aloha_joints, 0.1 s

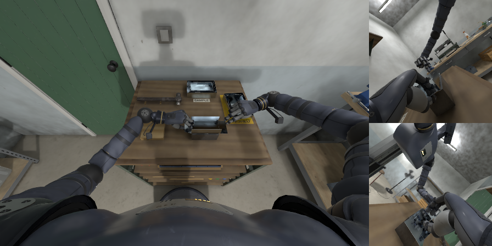R joints 69 55 -95 73 -13 86 52, 453 -209 139, -11 71 -69, -40 60 69, 20, tips 15 29 124, 24 65 125, 6 64 125, -10 40 66, -22 39 59. L joints 23 24 -37 94 102 -59 -72, 445 -27 88, 0 -64 -76, 1 76 -64, 0, tips 15 -37 123, 22 -51 124, 7 -53 123, -10 -40 60, -21 -40 54. Torso joints 795. Base. Head 0 56. Camera 119 0 615, 56 0 -83, 0 -100 0
[0.401, 0.418, -0.637, 1.642, 1.777, -1.030, -1.250, 0.00, 0.015, -0.037, 0.123, 0.022, -0.051, 0.124, 0.007, -0.053, 0.123, -0.010, -0.040, 0.060, -0.021, -0.040, 0.054, 1.198, 0.956, -1.662, 1.273, -0.221, 1.503, 0.912, 0.21, 0.015, 0.029, 0.124, 0.024, 0.065, 0.125, 0.006, 0.064, 0.125, -0.010, 0.040, 0.066, -0.022, 0.039, 0.059, 0.795, 0.000, 0.000, 0.000, 0.001, 0.977]

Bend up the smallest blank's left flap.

[0.573, 0.462, -0.811, 1.741, 1.469, -1.065, -0.870, 0.00, 0.020, -0.070, 0.106, 0.019, -0.034, 0.115, 0.005, -0.034, 0.113, -0.010, -0.041, 0.057, -0.021, -0.041, 0.053, 1.055, 0.989, -1.631, 1.220, -0.034, 1.520, 0.884, 0.21, 0.015, 0.029, 0.124, 0.024, 0.065, 0.125, 0.006, 0.065, 0.125, -0.010, 0.041, 0.066, -0.021, 0.039, 0.059, 0.794, 0.000, 0.000, 0.000, 0.003, 0.976]
